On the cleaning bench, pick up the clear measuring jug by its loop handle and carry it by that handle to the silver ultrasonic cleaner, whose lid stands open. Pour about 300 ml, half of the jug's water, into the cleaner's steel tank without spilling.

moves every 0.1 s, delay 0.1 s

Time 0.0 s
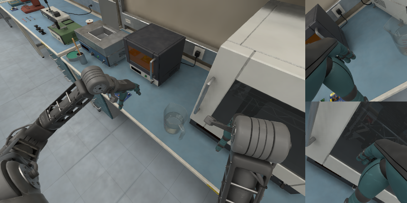C554 R565611295501600500566499575096t515488623i521606624m504606625r487607622e549632219 L476632346500600499434499425096t515512623i521394624m504394625r487393622e390624289

hold
Rt507504501i500503499m500501500
Rt537527501i501509496m500509499r500504499
Rt557557487i503525486m500522495r499513495
Rt549581466i505530479m500538483r497528485
Rt509586453i504527478m500534480r496530480
Rt485559465i503517484
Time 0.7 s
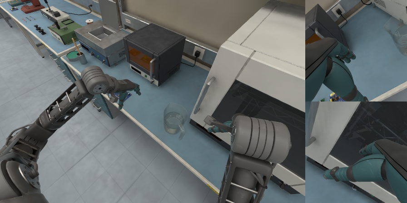C554 R565611295500600500566500575068t575542611i523625615m504626622r486622616e549632219 L476632346500600499434499425096t515512623i521394624m504394625r487393622e390624289

Ri502510490m501513491r498508494
Rt489508497i502506494m501512491
Ri501489503m501502497r499501499
Rt501498501i499466504m501480501r500484505
Rt504495503i498454497m501461496r501462503
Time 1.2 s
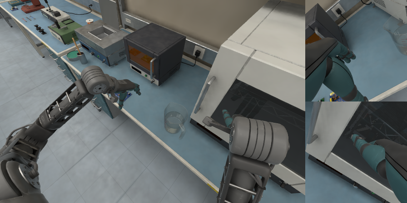C554 R564611294500600500566500575015t560601576i525630611m504631620r485631610e549632219 L476632346500600499434499425096t515512623i521394624m504394625r487393622e390624290

Rt502496503i499465491m501461494r502457498
Rt503497502m500475491r501468492
Ri500495496
Rr500494496
Rm500499499
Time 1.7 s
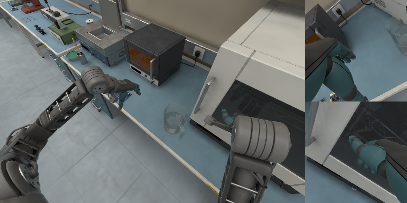C554 R566611295501600500566499575000t564596580i523581605m505585612r486580607e549632219 L476632347500600499434499425096t515512623i521394624m504394625r487393622e390624289

R500498500 L500498500
R500492500e500492500 L500492500e500492500
R500483500e500483500 L500483500e500483500
R500475500e500476501 L500475500e500476501
R500473500e500475502 L500473500e501476502
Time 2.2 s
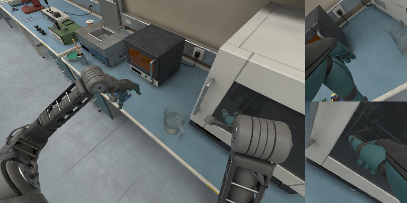C554 R566610295500600500566499575000t564596580i523580605m505584611r487579606e549631219 L476631346500600499434499425096t515512623i521394624m504394625r487393622e390623290

R500474500e500475502 L500474500e501476502
R500476500e501476501 L500475500e500477501
R500478500e500478500 L500478500e500477500
R500478500e500478500 L500478500e500478500
R500479500e500478500 L500479500e500478500
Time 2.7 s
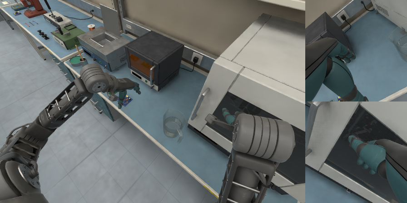C554 R566609295500600500566499575000t564596580i523580605m505584611r487579606e549630220 L476630347500600499434499425096t515512623i521394624m504394625r487393622e390623290

R500479500e500479499 L500479500e500479499
R500484500e499481497 L500484500e499480497
R500491500e499488496 L500492500e499487496
hold
hold
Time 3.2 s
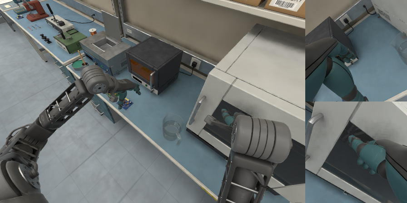C554 R566611295501600500566499575000t564596580i523580605m505584611r487579606e549632219 L476632346500600499434499425096t515512623i521394624m504394625r487393622e390624289

hold
hold
L500499500
R500500500
R499502500501500501500e503502497
R497506500503500503500e505505492
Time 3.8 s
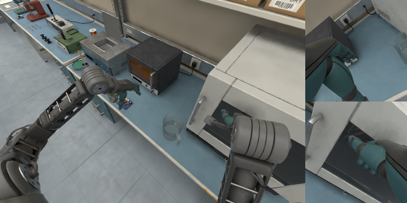C554 R566611295500600501566499575000t564596580i523580605m505584611r487579606e549632219 L476632346500600499434499425096t515512623i521394624m504394625r487393622e390624289

R495514499506500506500e505512484
R493521498510501509500e503518475
R491528498513501511500e504523466
R490531498514501512500e506524459
R490533499514502513500e507522455
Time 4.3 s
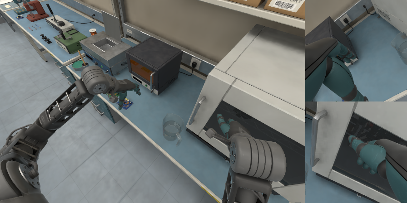C554 R561622296485597518567497574000t564596580i523580605m505584611r487579606e552641205 L476632346500600499434499425096t515512623i521394624m504394625r487393622e390624289

R490532499515502513500e507519453
R490532500515502513500e506517451
R490533500515503513500e495516454
R490533501515503513500e482516457
R490533501516504512500e474515460
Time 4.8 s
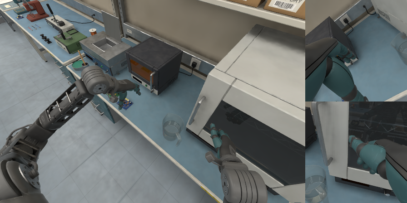C554 R556636296467586540571494570000t564596580i523580605m505584611r487579606e553648186 L476632346500600499434499425096t515512623i521394624m504394625r487393622e390624289

R491533502516504512500e472511462
R492533502515505511500e472508466
R492533503515505512500
R492533504515505512500
R492533505516505512500
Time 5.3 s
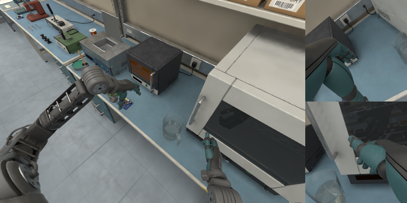C554 R550654299454561565578492563000t564596580i523580605m505584611r487579606e538654166 L476632346500600499434499425096t515512623i521394624m504394625r487393622e390624289

R493533505516505511500
R493533505516505511500
R493532505515506511500
R494532506515507511500
R493531507514508511500
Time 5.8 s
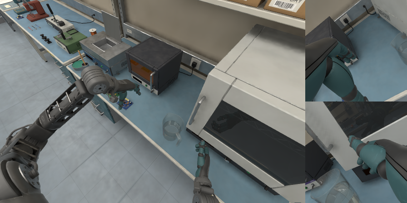C554 R547667301452535580584492554000t564596580i523580605m505584611r487579606e532654161 L476632346500600499434499425096t515512623i521394624m504394625r487393622e390624289

R495530508514509511500
R495528508513509510500
R496526507512508509500
R497521506510507508500
R498515505507505506500
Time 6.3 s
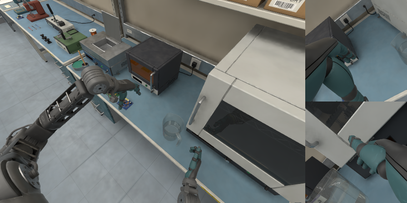C554 R545681305460508591591497540000t564596580i523580605m505584611r487579606e529654166 L476632346500600499434499425096t515512623i521394624m504394625r487393622e390624289

R498510503505503504500
R499506502
R500503501501501501500
hold
hold
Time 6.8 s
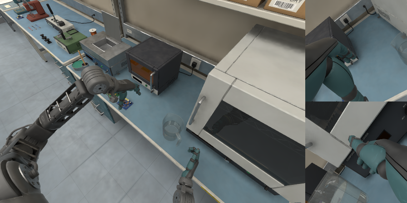C554 R544685307464500593593500536000t564596580i523580605m505584611r487579606e529654171 L476632346500600499434499425096t515512623i521394624m504394625r487393622e390624289

R500499501
R499499504
R496497509
R493496514e500499512
R491496518e502498516
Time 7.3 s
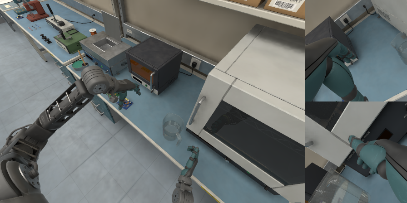C554 R543684310464500593593500536000t564596580i523580605m505584611r487579606e528654173 L476632346500600499434499425096t515512623i521394624m504394625r487393622e390624289

R490498520e503498519
R489499521e502497521
R489500521e502497521
R487499519e501496520
R486500516e500496517
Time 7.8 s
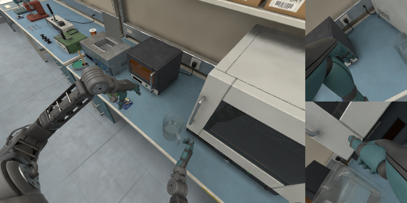C554 R537683320464500593593500536000t564596580i523580605m505584611r487579606e529652183 L476632346500600499434499425096t515512623i521394624m504394625r487393622e390624289

R485500511e498497512
R486501506e497499507
R488501501e497500502
R491500499e499500499
R495500498e501500498
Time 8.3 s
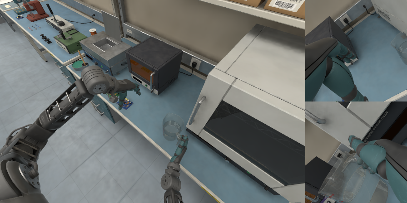C554 R531683323464500593593500536000t564596580i523580605m505584611r487579606e528652187 L476632346500600499434499425096t515512623i521394624m504394625r487393622e390624289

R498500499e503500499
hold
hold
R500500500
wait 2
Ri500487493m500485492r501486492
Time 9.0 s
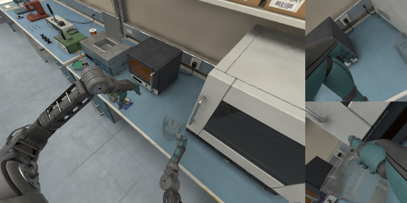C554 R530683322464500593593500536000t564596580i523580605m505584611r487579606e529652186 L476632346500600499434499425096t515512623i521394624m504394625r487393622e390624289

R500500501
Ri499488492m500486492r501487492e506500502
R499500502i499490491m500489490r500490490
R500500502i500491491m500490489r500491490
R499500502i500492490m500492489r500492489e505499503
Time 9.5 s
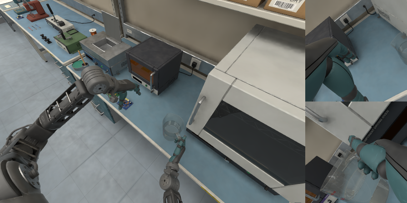C554 R530683323464500593593500536000t564596580i522562592m505563597r487559592e530652187 L476632346500600499434499425096t515512623i521394624m504394625r487393622e390624289

R498500502i500494490m500493489r500502503e507499503
R499500502i500494490m500493488e506499503
R499500502i500501502m500493488e504499503
Ri500500499m500499498r501499499e504499503
R499501502t499500500i500500499m500500499
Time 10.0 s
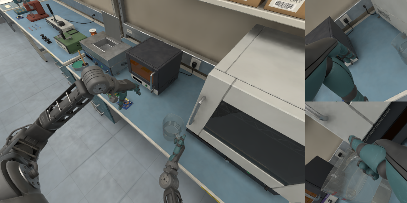C554 R530683324464500593593500536000t564596580i522555584m505552579r487560593e533651189 L476632346500600499434499425096t515512623i521394624m504394625r487393622e390624289

R499501502t498501500i500499498m500500498r500497497
R499500503t496502499i500498497r500497496e505499504
R499500503t495502499i500498496m500499496r500496496e508499504
R500500503t496502499i500498496m500499496r500497495e507499505
R500500503t496502499i500498496m500499496r500497495e505498504
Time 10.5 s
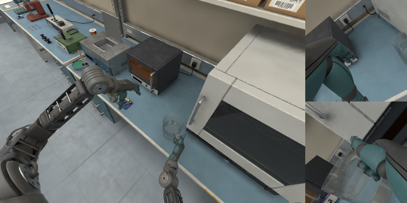C554 R529683325464500593593500536000t559598579i522553579m505551578r488554587e535650191 L476632346500600499434499425096t515512623i521394624m504394625r487393622e390624289

R500500502t496501499i500499496m500499495e505498504
R499500503i500499496r500498496e505498504
Ri500499496m500499495r500498496e505498504
R499500502i500499496r500498496
Rt499501500i500499496m500500495r500498496
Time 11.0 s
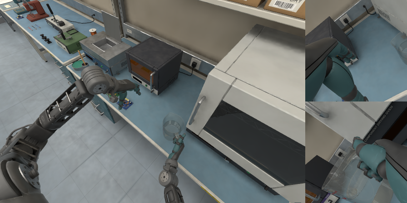C554 R529683326464500593593500536000t555599578i522551575m505548573r488551580e537650193 L476632346500600499434499425096t515512623i521394624m504394625r487393622e390624289

Ri500499496m500500495r500498496
Ri500499496r500499496
Ri500499496m500500495r500499496
Rr500499496
Rt503499501i500499496m500500495r500499496
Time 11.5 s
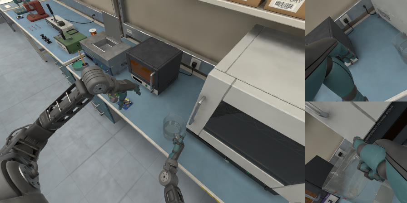C554 R529683327464500593593500536000t555600578i522549572m505546569r488548574e538649193 L476632346500600499434499425096t515512623i521394624m504394625r487393622e390624289

Rt505498501r500499496
Rt507497502i500500496m500500495r500499496
Rt507497502i500500496r500499496
Rm500501496
Ri501500496m500501496r500500496
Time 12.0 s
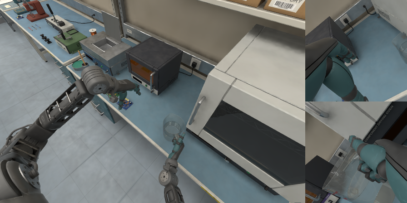C554 R529683327464500593593500536000t565596580i522547569m505544565r488546570e537649193 L476632346500600499434499425096t515512623i521394624m504394625r487393622e390624289

Rm500501496r500500496
Rt497501500i500500496m500501496
Ri500500496m501501496r500500496
Ri500500496m501501496e505499501
Ri500500496m500501496r500500496
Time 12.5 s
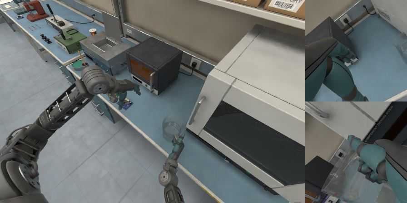C554 R529683327464499593593500536000t565596579i522545566m505542562r488545567e538649193 L476632346500600499434499425096t515512623i521394624m504394625r487393622e390624289

R500500500500500500500m500501496
R499499500501500501500i500500497m500501497r500500497e505499503
R499499501502500501500i500501498m500501499r500500498e507498505
R500498501503501501500m500501498e506497506
R499497501503501501500i500501498r500501498e503497506
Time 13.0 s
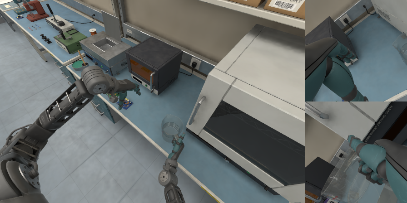C554 R530683327465497594594500535000t566595580i522544565m505541561r488543565e540648195 L476632346500600499434499425096t515512623i521394624m504394625r487393622e390624289

R499496500505502502500e502496508
R500494501506503502500i501501496m500501496r500500496e500496510
R500492501507504502500e499496511
R499489501508504503500i500501496m500501496r500500497e499495512
R500485500509505503500i500501496m500502496r500501497e499495512
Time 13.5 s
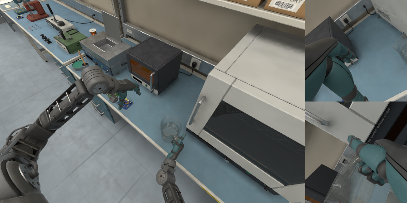C554 R530680327470487595595499530000t565595580i523543564m505540558r488543562e541647199 L476632346500600499434499425096t515512623i521394624m504394625r487393622e390624289

R500480501510507503500i500501496m500502496r500501497e498495511
R500474498508509502500t496502499r500501497e502498504
R500464493506510501500t495502499i501501496r500501497e510501495
R502457487503510501500t495502499i501501496r499501497e518503487
R503459480501509501500t495502499i501501496r499501497e522504481
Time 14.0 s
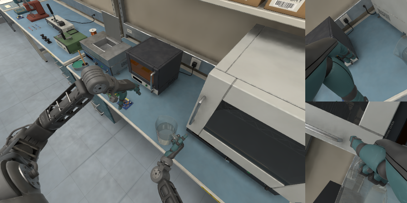C554 R531665324486474596599499515000t560598579i522541562m505540554r488545557e544646200 L476632346500600499434499425096t515512623i521394624m504394625r487393622e390624289

R503461475500508501500t495502499i500502496r500501497e518506478
R503462473501508500500i500502496r500501497e512507476
R505461474501508500500m500503499r500501497e507506477
R508461476501508501500r500501497e505505479
R510462477501508501500t499501500i501503497r500501497e504504482
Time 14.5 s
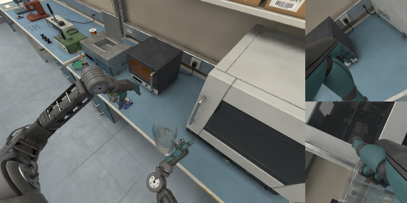C554 R533649312498475597600499502000t555599578i522540560m505540553r488544554e550648190 L476632346500600499434499425096t515512623i521394624m504394625r487393622e390624289

R511464478502508501500r500501497e503504484
R511467479502508501500r500501497e503503487
R511470481501507502500e503502488
R511475483501506501500r500501497
R510478486501505501500
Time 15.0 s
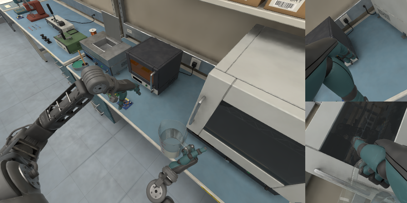C554 R539633301511475596599499489000t554600578i522539560m505540553r488543552e553650182 L476632346500600499434499425096t515512623i521394624m504394625r487393622e390624289

R509482489501505501500
R507485491r500502497
R505489494501502501500
R504493496501502501500
R502495498r499502497
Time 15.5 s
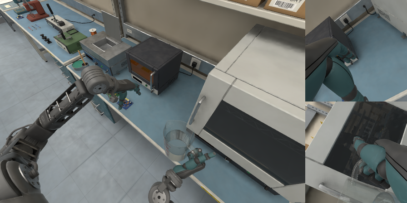C554 R543626295517474595598499482000t554600578i522539559m505540553r488543550e554650178 L476632346500600499434499425096t515512623i521394624m504394625r487393622e390624289

hold
R501497500
R501498501500500502500r500502497
hold
hold
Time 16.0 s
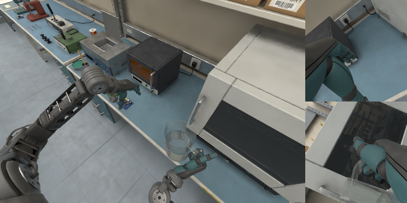C554 R544625295517474595598499482000t554600578i522539559m505540553r487543549e554650178 L476632346500600499434499425096t515512623i521394624m504394625r487393622e390624289

R500499500501500502500
hold
hold
hold
B500503500
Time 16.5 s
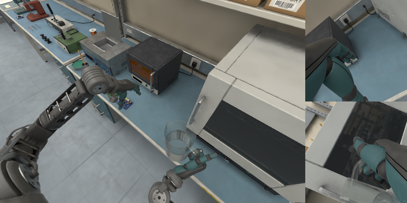C554 R544625295518474595598500482000t554600578i522539559m505540553r487543549e553650178 L476632346500600499434499425096t515512623i521394624m504394625r487393622e390624289

B500507500
B500513500
B500519500
B500525500
B500530500
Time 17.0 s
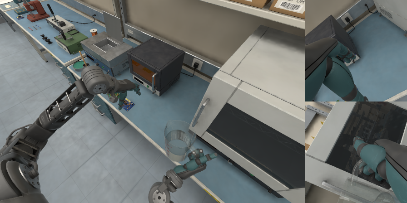C554 R544625295517474595598500482000t554600578i522539559m505540553r487543549e554650177 L476632346500600499434499425096t515512623i521394624m504394625r487393622e391624289

B500535500
B500541500
B500546500
B500550500
B500554500
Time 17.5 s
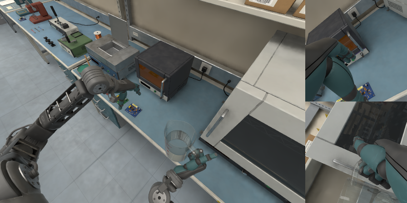C554 R544625295517474595598500482000t554600578i522539559m505540553r487543549e553650178 L476632346500600499434499425096t515512623i521394624m504394625r487393622e390624289

B500558500
B500562500
B500566500
B500569500
B500572500
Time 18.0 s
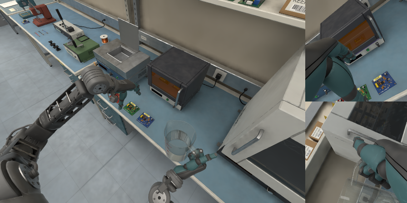C554 R544625295517474595598500482000t554600578i522539559m505540553r487543549e556650176 L476632346500600499434499425096t515512623i521394624m504394625r487393622e393624287

B500574500
B500576500
B500578500
B500579500
B500580500
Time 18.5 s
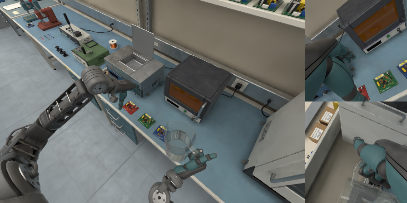C554 R544625295518474595598500482000t554600578i522539559m505540553r487543549e553650178 L476632346500600499434499425096t515512623i521394624m504394625r487393622e390624289

B500581500
B500581500
B501580500
B501579500
Rr500502497 B500578500
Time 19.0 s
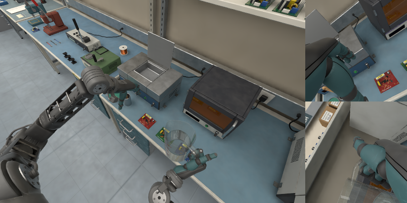C554 R544625295518474595598500482000t554600578i522539559m505540553r487543549e556650175 L476632346500600499434499425096t515512623i521394624m504394625r487393622e393624287

B499577500
B500575500
B500573500
B500570500
B500567500
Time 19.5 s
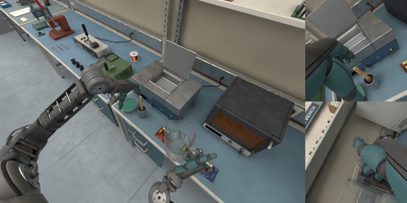C554 R544625295518474595598500482000t554600578i522539559m505540553r488543549e556650176 L476632347500600499434499425096t515512623i521394624m504394625r487393622e393624287

B500563500
B500559500
B500555500
B500551500
B500547500
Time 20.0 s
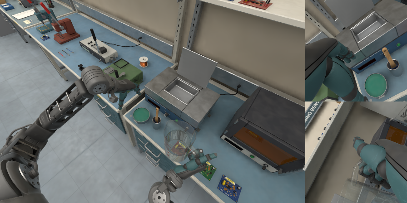C554 R544625295518474595598500482000t554600578i522539559m505540553r488543549e553650178 L476632346500600499434499425096t515512623i521394624m504394625r487393622e390624289

B500542501
B500537500
B500531500
B500526500
B500520500
